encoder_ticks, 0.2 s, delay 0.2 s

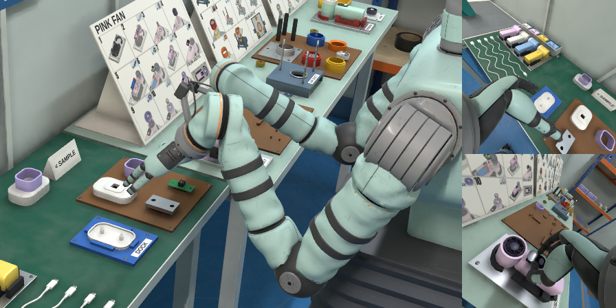R joints 33 -2 -7 93 27 -155 158, 502 -216 66, 18 2 -98, 1 -100 -2, 11, tips 14 23 91, 15 54 92, 5 38 53. L joints 25 0 -2 128 45 -138 147, 486 178 174, 51 -56 -65, -36 -83 43, 81, tips 13 10 103, 18 -89 104, 3 -90 105. Torso joints 271. Base. Camera -34 1239 897, 29 -82 -50, -92 -38 10
2424,2023,1964,3111,2361,285,3845,11,14,23,91,15,54,92,5,38,53,2330,2052,2030,3501,2562,478,3723,81,13,10,103,18,-89,104,3,-90,105,271,0,0,2048

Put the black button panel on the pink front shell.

2409,2042,1943,3113,2359,323,3848,0,14,32,87,16,44,87,5,38,53,2330,2052,2030,3500,2561,478,3723,81,13,10,103,18,-89,104,3,-90,105,271,0,0,2048
